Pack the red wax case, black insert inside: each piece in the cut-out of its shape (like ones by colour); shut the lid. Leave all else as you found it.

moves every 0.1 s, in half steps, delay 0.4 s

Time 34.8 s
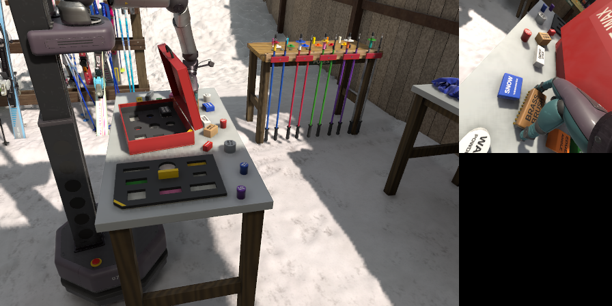C532 R460666634499599512507512401096t515490623i524600626m506603625r490540566l479539560e447543599

Rm500495500
Rm500495500
Rt500507501i500496501m500498500r500500499l500500499
Rt501518502i500492502m500494500r500500497l500500498
Rt501528502i500488503m500489500l501500497
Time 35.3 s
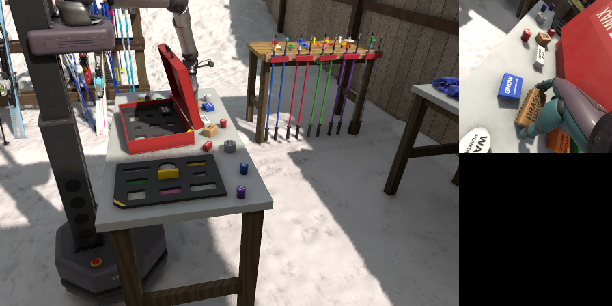C532 R460666634499599512507512401093t515493624i524605625m506597625r490540566l479539560e447543599

Rt501529502m500488500r500500497
R499496498t501529501i499489502m500487499r500500497l501501497
R499480498500498500500r500500497
R498464499500492500500r500500497l500500498
R496452507500480500500m500486499r500500497l500500498
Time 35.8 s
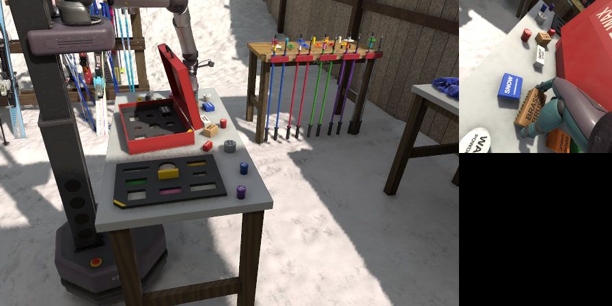C532 R460666634499599512507512401087t515495624i524599626m506595625r490540564l479539558e447543599

R494452513500466500500
R493458517500456500500m500485499r500501497l500501498
R493466519500452500500
R492474521500450500500
R492478521500448500500r499501499l500501499
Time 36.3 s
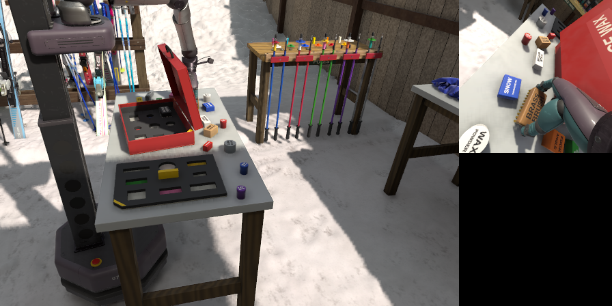C532 R460661634498599512512512402085t515497625i523598626m506596625r490540560l479539554e448540599

R490482520500448500500
R489482522500448500500
R488486521500448500500i500491502r500501499l500501499
R484486520500448500500
R482488520500448500500
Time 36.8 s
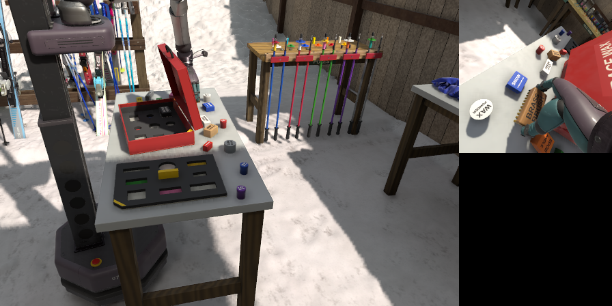C532 R458655638495599511542512410085t515497625i523598626m507596625r490541557l478541552e447533601

R476490518500448500500r500502499
R474490519500448500500
R470490518501450498500
R465490519502448499500
R461492518502448501500
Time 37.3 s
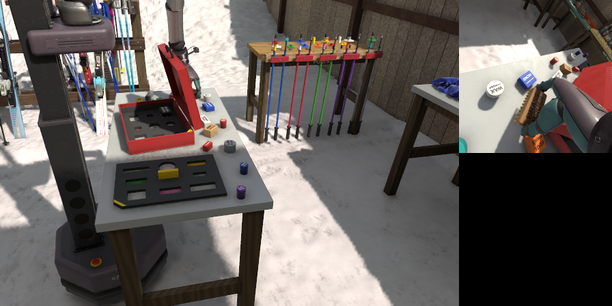C532 R456653642491599508570512430085t515497625i524599626m507596625r490542556l478542551e445528604

R457492519500448500500
R453492518500448500500
R451494517500448500500
R449494519500448500500
R445494517500448500500
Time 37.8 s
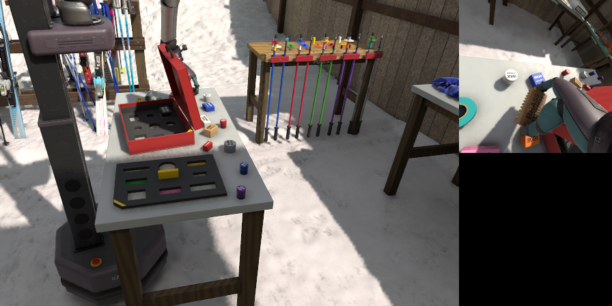C532 R450652646489599506588512454085t515497625i524599626m507596625r490543556l478542551e443523607

R441494518500448500500
R439494516500446500500
R437496515502446501500
R436496513502446501500
R437496511502448501500
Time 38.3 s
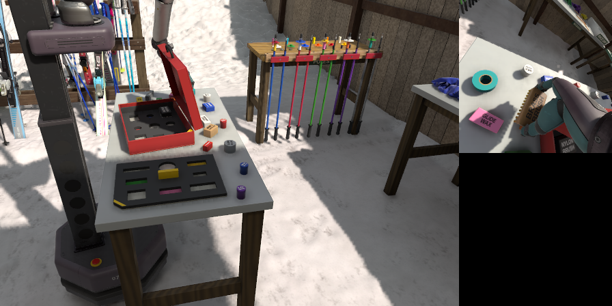C532 R440651650488599501599512489085t515497625i524599626m507596625r490543556l478542551e439520610

R438494507500450500500
R441494502500452500500
R451494498500458500500
R462494495500464500500
R474496497
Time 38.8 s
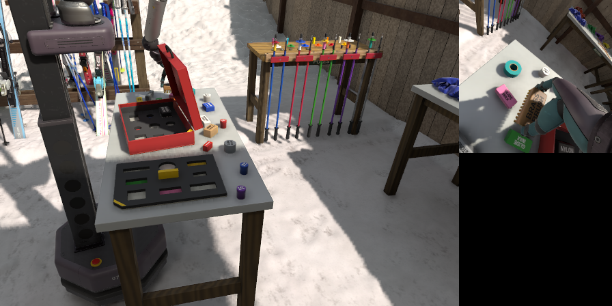C532 R429651653488599497596512524085t515497625i524599626m507596625r490543556l478542551e436518614

R485496496
hold
hold
hold
R491496495500490500500
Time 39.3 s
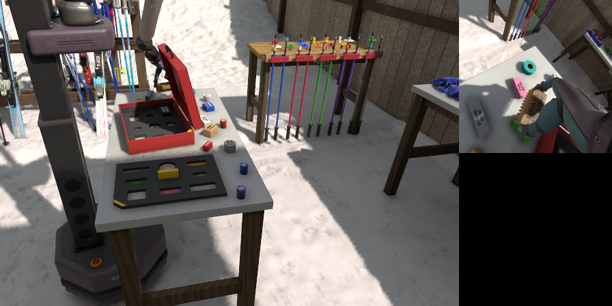C532 R421650653489599494588512546085t515497625i524599626m507596625r490543556l478542551e433516616

R481496493500480500500
R467494484500468500500
R457490475500460500500
R454488464500454500500
R453486453502450501500
R458484436502450501500
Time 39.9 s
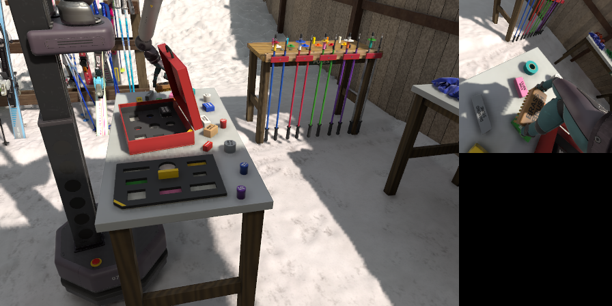C532 R420650653490599494586512550085t515497625i524599626m507596625r490543556l478542551e433516616

R461480420500448500500
R469480399500448500500e540492449
R473482384500448500500e550498435
R482488368500450500500
R487494357499450502500
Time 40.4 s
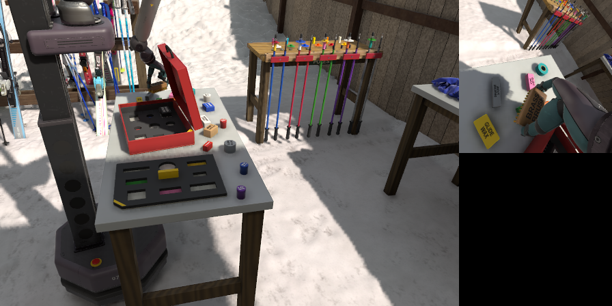C532 R412648647492599491568512573085t515497625i524599626m507596625r490543556l478542551e434514614

R493498350499450502500
R496502347499452502500
R501506346501454502500
R503508347501456502500
R505512345499458502500t500526501i500491502m499485500
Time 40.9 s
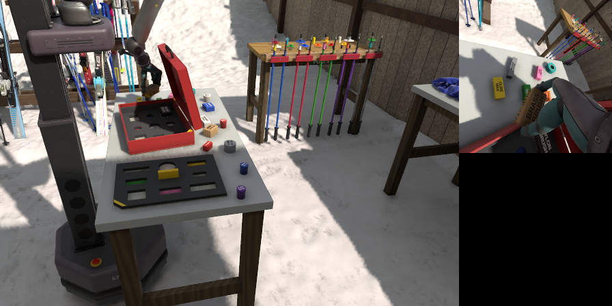C532 R408645628496599489543512589085t515497625i524599626m507596625r490543556l478542551e443513603

R509512346500458500500
R511514347500460500500
R513516348500460500500
R513518346500460500500
R513520348500460500500
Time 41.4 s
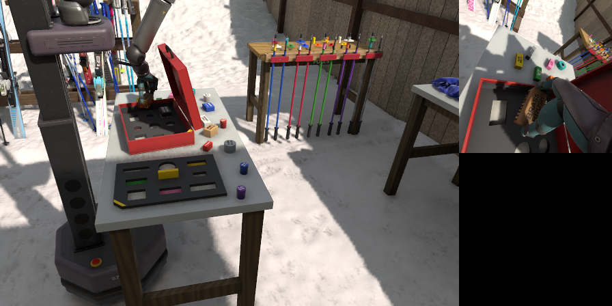C532 R408647597499599488511512599085t515497625i524599626m507596625r490543556l478542551e454517582

R512522349500462500500
R513524354499464502500
R510526372498468501500
R508528394498472501500
R504530428
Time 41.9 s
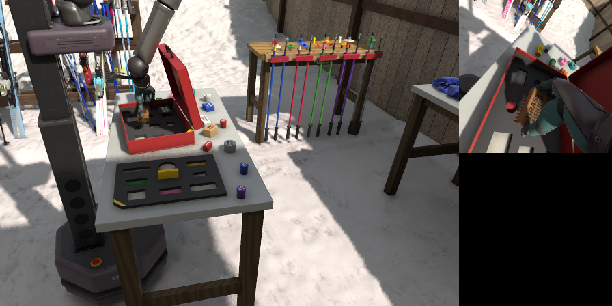C532 R411650568502599489486512598086t515497625i524600626m506597626r490543556l478542551e458519563

R502532457500488500500
R501526482
hold
R499506498
R498500499498500499500
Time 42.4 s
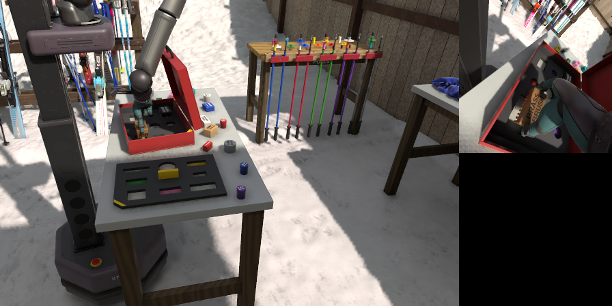C532 R414655545504599489466512593086t515497625i524600626m506597626r490543556l478542551e459524553

hold
hold
hold
hold
hold
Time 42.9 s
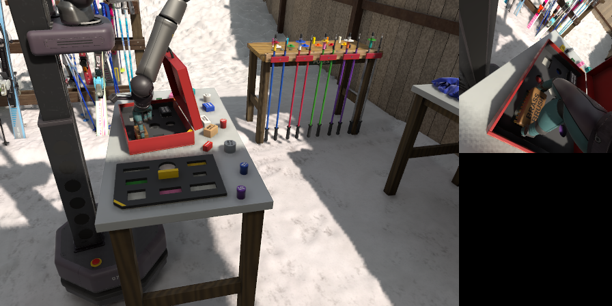C532 R414658543504599489464512592086t515497625i524600626m506597626r490543556l478542551e459528552

R498500499
R498500501
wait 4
R496508499500502500500
R496516499
R496524499
R496526499500502500500
hold
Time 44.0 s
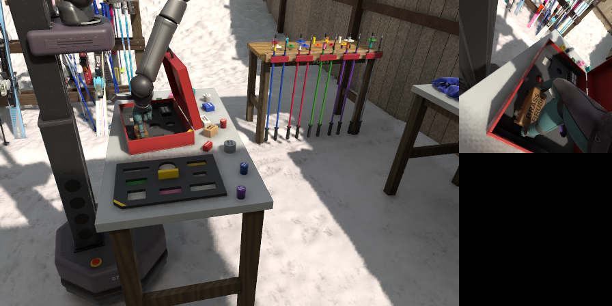C532 R414658543504599488464512592086t515497625i524600626m506597626r490543556l478542551e459528552

hold
hold
hold
hold
Rt500513501i499495501m500492500
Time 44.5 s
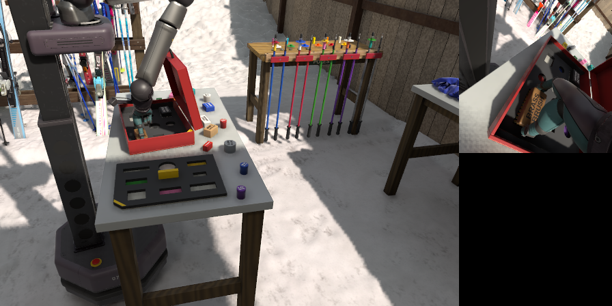C532 R413662543504599488465512593086t515497625i524600626m506597626r490543556l478542551e459532551

R500498500t500501500i500499500m500499500
R500496500t500498500i500502499m500502500
R500492500t500497500m500503500
R498482499
R501470498t500498500m500503500
R509456492502502501500t500498500i500500501m500503500r500499502l500500503
R521448483t500498500m500503500r500498506l501498505
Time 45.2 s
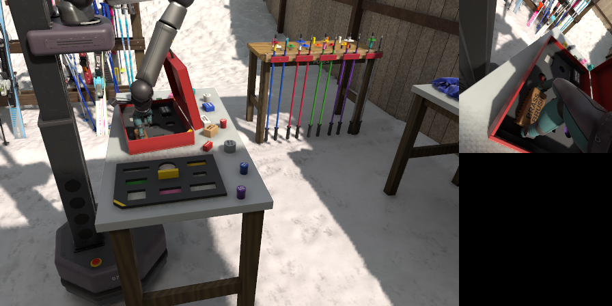C532 R413663543504599488465512593087t515496624i524599626m506597625r490543556l478542551e459532551

R547444468502506501500i500501500r500498504l501497505
R575444451502508501500t500499500r500498506l501498505
R602448436504512501500r500499505l500500503
R621454427504512501500r500499505l500500502
R632462424504510501500r500500502l500500502
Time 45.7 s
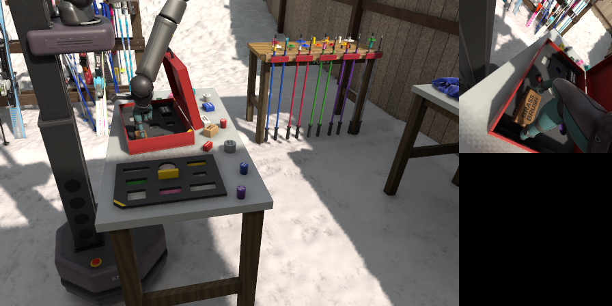C532 R415657542504599489466512593095t515492624i524602626m506602626r490542558l478541553e459526551

R639468424504508501500r500500501
R641474428504506501500
R645478432504506501500
R650482443504506501500
R652484458
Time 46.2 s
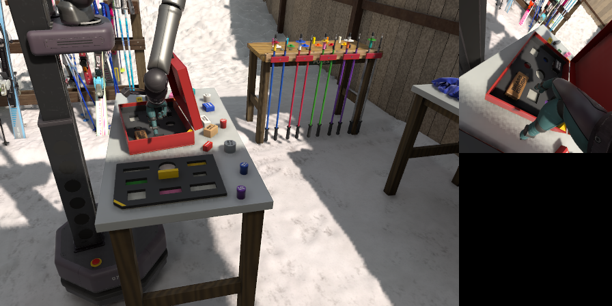C532 R433648531503600491472510595096t515491624i524603625m506603626r490540565l478539559e458517551

R653486488504504499500
R646490519504502499500
R633494557504502499500
R617496592504500499500
R599502620504500499500
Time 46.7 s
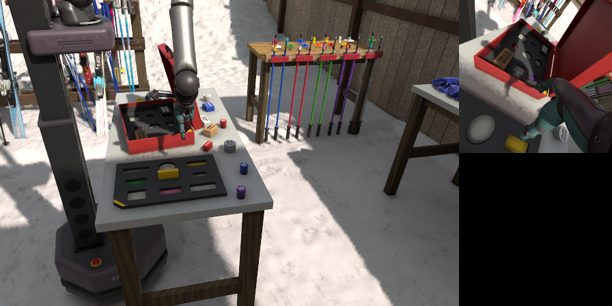C532 R461644519501600494475507597096t515491624i524603625m506603626r490540566l478539560e458520547

R581508638504500499500
R561516649504500499500
R543522654
R528528656504498501500
R517532659
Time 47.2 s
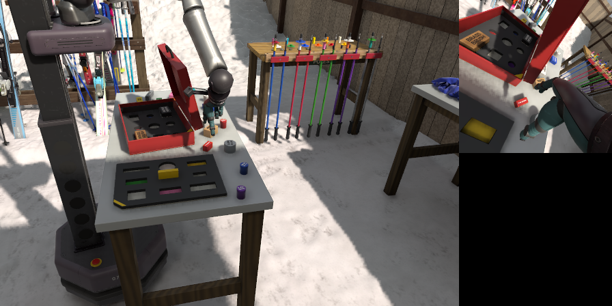C532 R486643529501600496476504597096t515491624i524603625m506603626r490540566l478539560e459526551

R509536657
R506540654
R503540632502498499500e491528554
R502542609
R500542571
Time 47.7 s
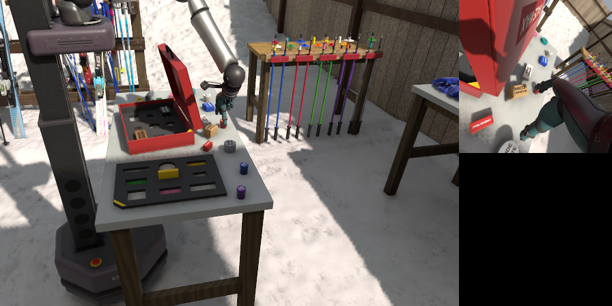C532 R495647557500600498476501597096t515491624i524603625m506603626r490540566l478539560e459529565

R500540542
R499530518
hold
hold
R498502499
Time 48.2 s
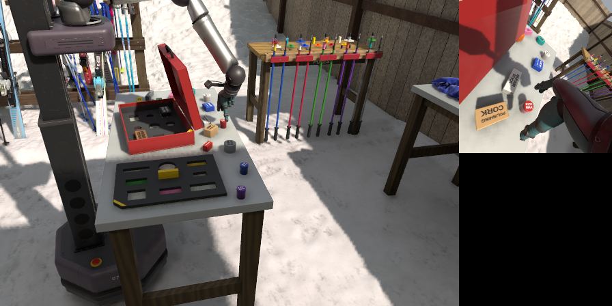C532 R497655582500600499475501597096t515491624i524603625m506603626r490540566l478539560e457534576

hold
hold
hold
R498512499t500507500i500496500m500495499
R499526498t500513500i500489500m500489499
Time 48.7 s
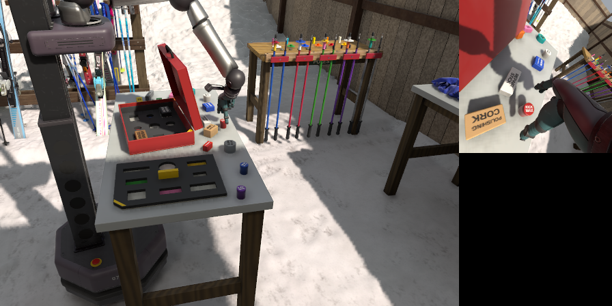C532 R497659584500600500475500597096t515491624i524603625m506603626r490540566l478539560e457538577

R499538498t500512500i500489500m500488500
R499540498t500511500i500490500m500487501
R498530499t500513500i500489500m500487501
R498518499t500514500i500489500m500488500
Rt500511500i500490500m500489500
Rt500503500i500495500m500494500
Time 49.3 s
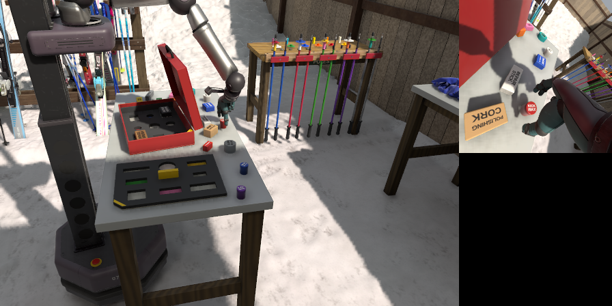C532 R497662584500600500475500597076t515502624i524593626m506593625r490540566l478539560e457541576

Rt500502500i500495500m500496500
Ri500498500
Rt501510498i499494499m500494498r500500499l501500499
Rt500504500i500494500m500494500r500500501l501500500
Rt500504500m500495500
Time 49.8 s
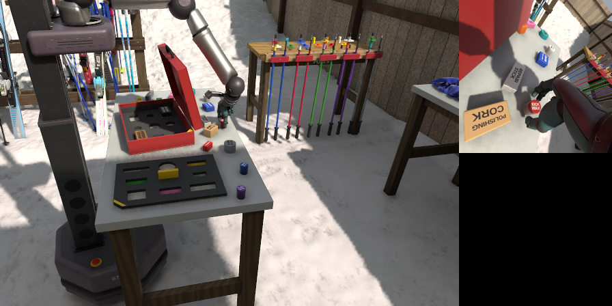C532 R497666584500600500475500597045t515517624i524578626m506576626r490540566l478539560e456545575

Rt500501501i500496500m500496501r500500501
Rt500503500i500494500m500495500
Rt500504500i500494500m500495500
R498498499t500504500i500495500m500495500
Rt500499500i500494500m500495500
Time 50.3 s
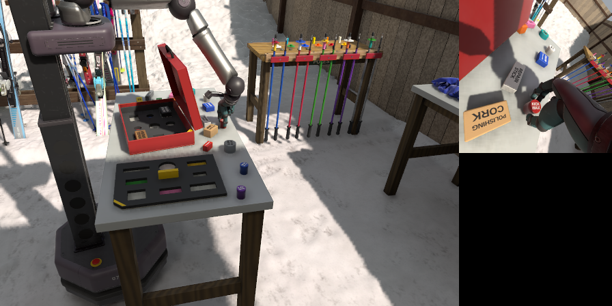C532 R497666584500600500475500597032t515523624i524571626m506569625r490540566l479539559e456545575

Rt500505499i500497499m500498499
Rt501513497i499494498m500495497r500500497l500500498
Rt502522494i499493497m500493496
R498490499t502521494i499491497r500500497l500500497
R499474498t502520494i498490497m499491497r500500497
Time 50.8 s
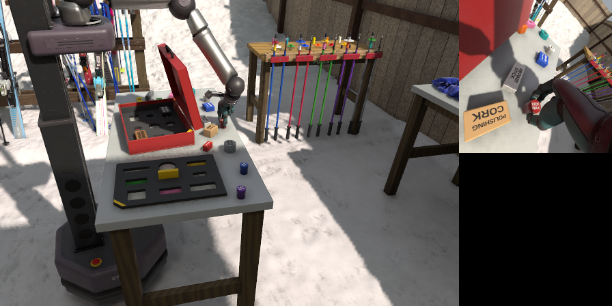C532 R497666584500600500475500597025t515524625i524564626m506563626r490540566l479539560e456545575

R498458491i498489497r500500497l501500498
R497446480r500500497l501501498
R495442459r500500497l501501498
R495442432l500500498
R493450402r500501497l500500498
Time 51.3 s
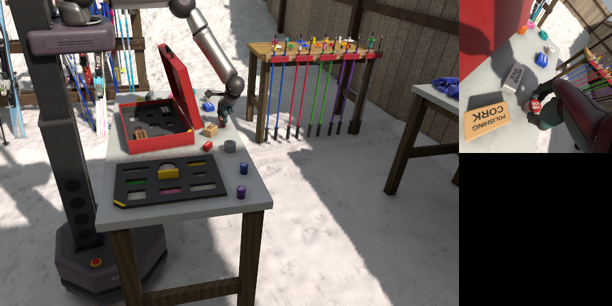C532 R497665584500600500475500597022t515527624i524565625m506563625r490540562l479539556e456544575

R492460375
R489470357l500501498
R486480348502498501500
R476486347r499501499
R463490348
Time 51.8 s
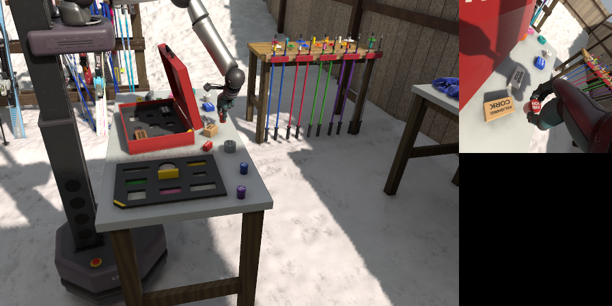C532 R496655574501600500475500597022t515527624i524565625m505563625r491540558l479540553e457535573

R447494353r499501499l500501499e502498415
R430496361
R409498374
R392494392
R374490418
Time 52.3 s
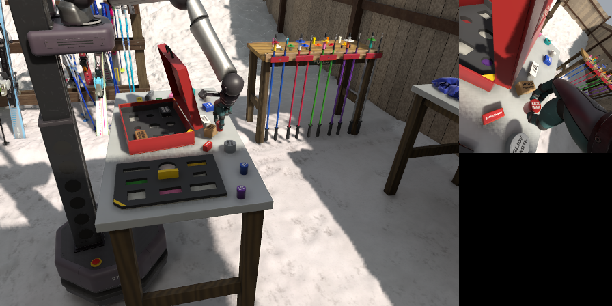C532 R492651546500600501474499597022t515527624i524565625m505563625r490542557l479541552e459534559

R359484447498498501500
R351478476498496501500
R347474504
R349474527500494500500
R351478546
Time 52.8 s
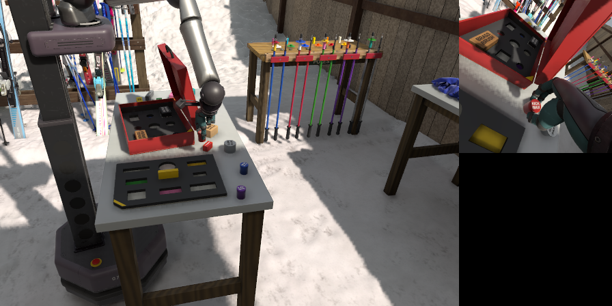C532 R474651524500600501474499597022t515527624i524565625m505563625r490542556l478542551e459531546

R356484565501494502500
R363492579499494502500
R371502592499494502500
R381510601500494500500
R387516609500494500500
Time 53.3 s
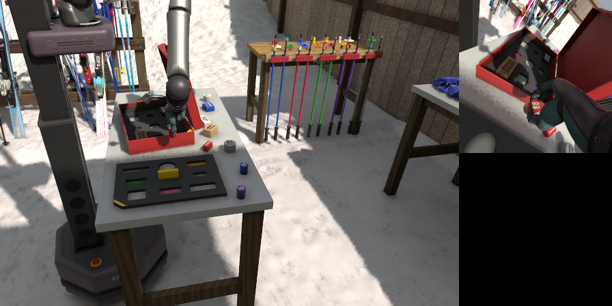C532 R449647525501600500471500596022t515527624i524565625m505563625r490542556l478542551e458522547

R392522614502494501500
R398526616501494502500
R402532615499494502500
R411534607
R424536590500496500500
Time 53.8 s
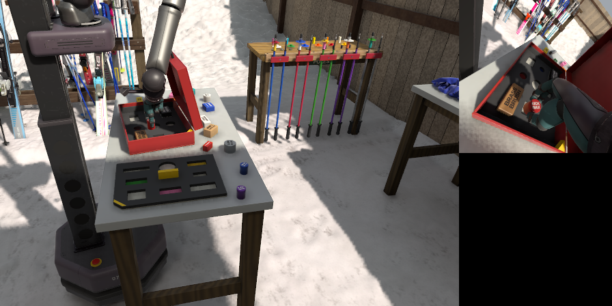C532 R424648544501600500468500595022t515527624i524565625m505563625r490542556l478542551e458519553

R443536567
R463538541
R479534521
R491524508
R497512503
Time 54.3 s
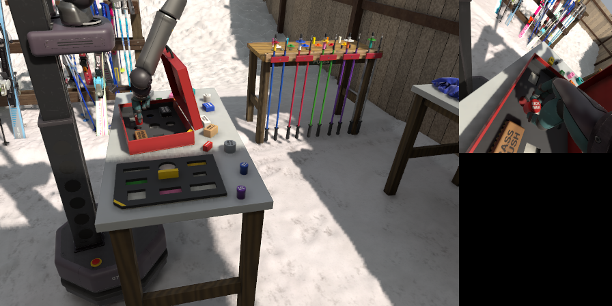C532 R407654564500600500465500594022t515527624i524565625m505563625r490542556l478542551e459526560

hold
hold
hold
hold
hold
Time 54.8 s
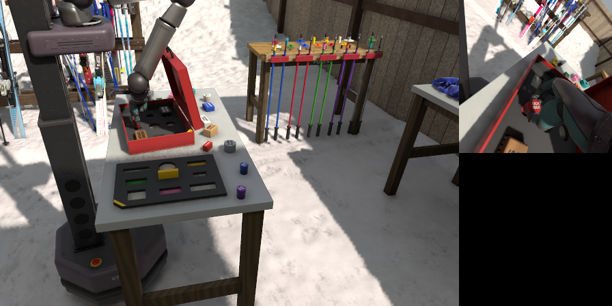C532 R404659568500600500464500593022t515527624i524565625m505563625r490542556l478542551e459533561

R501508498501498502500
R501518496
R501526496
R499528498499500502500
R498522499
R498512499
Rt501519495m501492497r500501499
hold
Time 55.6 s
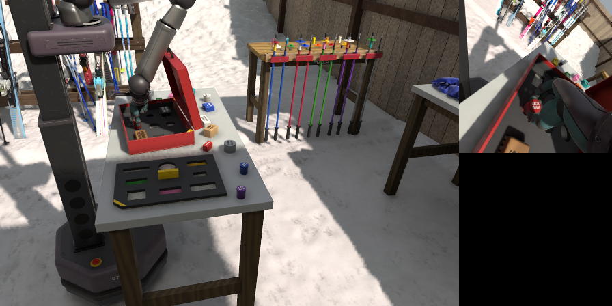C532 R404661568499600501464499593022t515527624i524565625m505563625r490542556l478542551e459535561

hold
Rt500510498i499494499m500496499
R498496499t501500500i500501500m499500500r500499500
Rt500498500i500503500m499502500
R498492499t501496500i500505500m499504500
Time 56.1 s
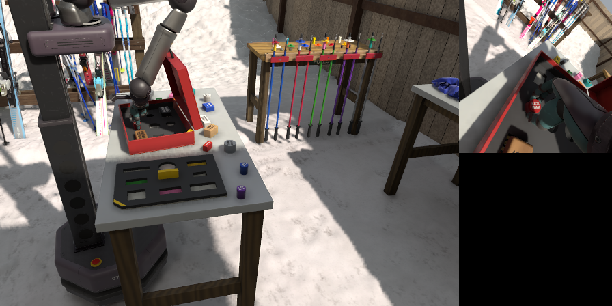C532 R404664568499600500464499593022t515527624i524564625m506563625r490543556l478542551e459537561

R501484498t500490500i500511500m500512500r500499502l500499501
R501474496t500483500i500517500m500519500r500499506l501497503
R510464488500504500500t500488500r500499505l501498505
R519460476500510500500l500499503
R539456453500520500500i500502500r500501504l500500502
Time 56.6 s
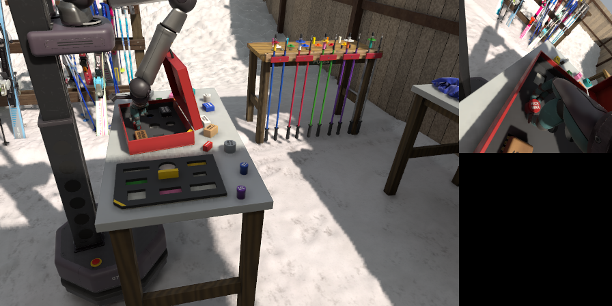C532 R404664568499600500464499593027t515524624i524567626m506565626r490542556l478542551e459537561

R557454431500530500500l500500502
R576454410500540500500r500501503
R586456398500544500500r500500502
R594462392500548500500l500500502
R599466389500548500500r500499501
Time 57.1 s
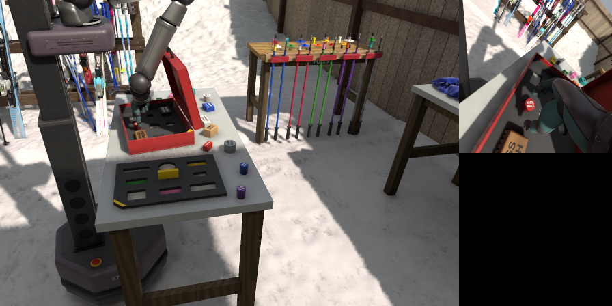C532 R407658566499600500467499595059t515510624i524584626m506584626r490541562l478539555e459531559

R604472391500548500500r500499501
R608478394500546500500l501500501
R613486397501544498500l501500501
R615492404499544498500
R623498413499544498500
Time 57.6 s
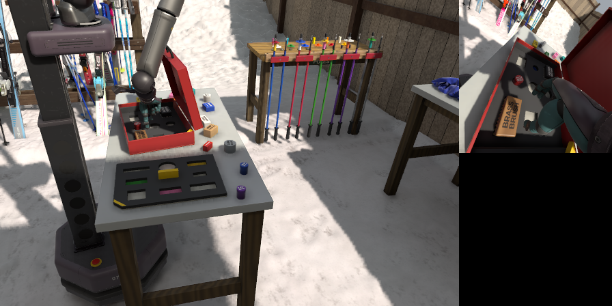C532 R423650547499600501495499600059t515510624i524584626m506584626r490541565l478539558e457520545

R629502429498542499500
R639508453498542499500
R643510479498542499500
R646512507499540498500
R647514526499538498500
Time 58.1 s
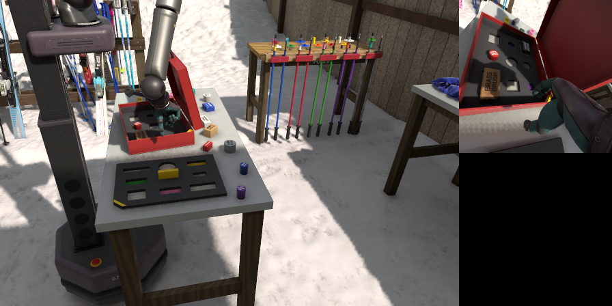C532 R444648528499600501524499597059t515510624i524584626m506584626r490540566l479539559e455518536

R645514538499538498500
R644514542499536498500
R640516542501536498500
R632520540501534498500
R608524536501528498500
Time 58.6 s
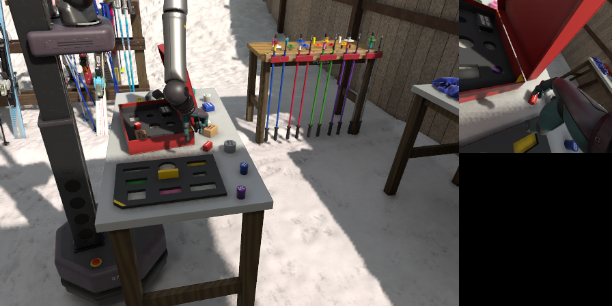C532 R471650524499600501549500587059t515510624i524584626m506584626r490540566l479539559e456520536

R583528528499520498500
R551532519499514498500
R528534510
R511526505
hold
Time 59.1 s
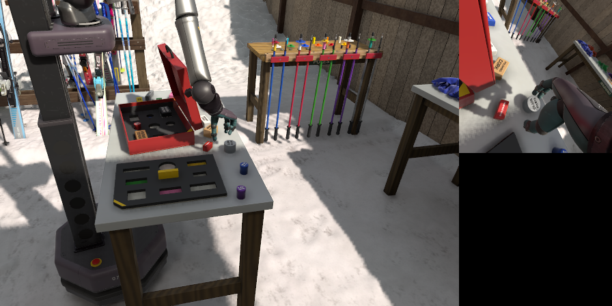C532 R497653531499600501567500574059t515510624i524584626m506584626r490540566l479539559e458525543

hold
R498500499
hold
hold
hold
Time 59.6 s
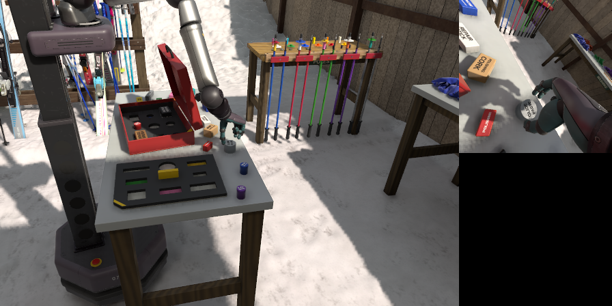C532 R504659533500600500571500570059t515510624i524584626m506584626r490540566l479539559e458531544

R498512501
R498526501
R498538501
R496542499
R498530499
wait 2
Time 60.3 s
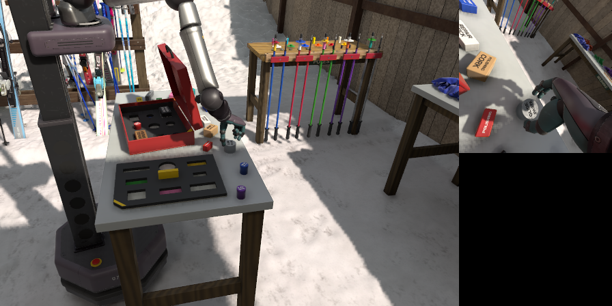C532 R504661533500600500571500570059t515510624i524584626m506584626r490540566l479539559e458533544

hold
hold
hold
Rt500505500i500496500m501495500
hold
